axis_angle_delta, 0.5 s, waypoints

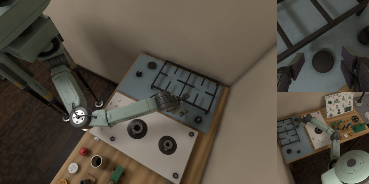R 913 65 45, 36 40 -84, 74 -67 0, 64. Base. Camera 835 -303 835, -19 41 -89, 92 39 -2

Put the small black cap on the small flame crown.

position: 0.1 0.0 -1.8; rotation: -0.19 -0.90 -0.40 0.1
